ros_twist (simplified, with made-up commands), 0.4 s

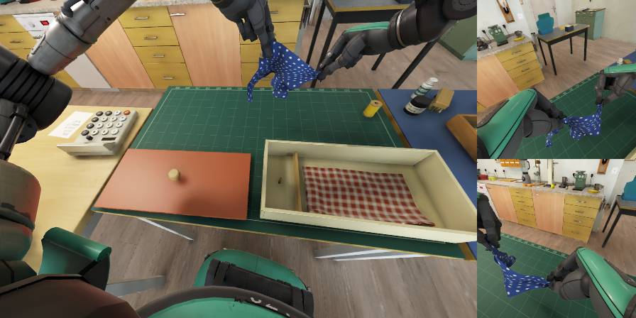R 629 -55 194, -15 54 -83, 97 25 -1, 0, tips 15 42 124, 25 48 125, 6 45 124, -10 43 56, -22 42 51. L 602 82 250, -3 -43 -90, -100 6 0, 0, tips 15 -45 125, 27 -49 125, 5 -48 126, -10 -43 56, -22 -42 51. Base. Camera 187 23 421, 52 21 -83, 27 -96 -7

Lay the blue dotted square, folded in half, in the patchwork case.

right_twist: {linear: {x: 0.027, y: 0.066, z: -0.130}, angular: {x: 0.40, y: 0.09, z: 0.01}}
right_gripper: {position: 0.000}
right_thumb: {thumb_x: 0.000, thumb_y: 0.000, thumb_z: 0.000}
right_index: {index_x: 0.000, index_y: 0.000, index_z: 0.000}
right_middle: {middle_x: 0.000, middle_y: 0.000, middle_z: 0.000}
right_ring: {ring_x: 0.000, ring_y: 0.000, ring_z: 0.000}
right_little: {little_x: 0.000, little_y: 0.000, little_z: 0.000}
left_twist: {linear: {x: 0.000, y: -0.008, z: -0.019}, angular: {x: -0.10, y: 0.00, z: 0.00}}
left_gripper: {position: 0.000}
left_thumb: {thumb_x: 0.000, thumb_y: 0.000, thumb_z: 0.000}
left_index: {index_x: 0.000, index_y: 0.000, index_z: 0.000}
left_middle: {middle_x: 0.000, middle_y: 0.000, middle_z: 0.000}
left_ring: {ring_x: 0.000, ring_y: 0.000, ring_z: 0.000}
left_little: {little_x: 0.000, little_y: 0.000, little_z: 0.000}
cmd_vel: {linear: {x: 0.000, y: 0.000}, angular: {z: 0.000}}
